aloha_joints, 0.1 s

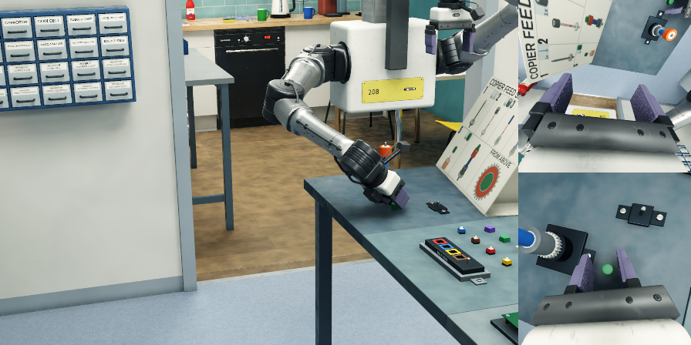R joints 83 37 -101 61 139 -78 79, 608 -221 27, -27 65 -71, 92 39 0, 38. L joints 122 14 -89 90 121 -99 78, 449 -9 367, 0 0 -100, 0 -100 0, 94. Torso joints 273. Camera 2147 -939 620, -93 22 -30, 24 97 -3
[2.123, 0.252, -1.553, 1.566, 2.108, -1.720, 1.359, 1.00, 1.452, 0.642, -1.763, 1.059, 2.426, -1.358, 1.384, 0.41, 0.273]

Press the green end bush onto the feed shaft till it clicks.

[2.122, 0.252, -1.553, 1.566, 2.108, -1.720, 1.359, 1.00, 1.452, 0.642, -1.763, 1.059, 2.426, -1.359, 1.384, 0.00, 0.273]
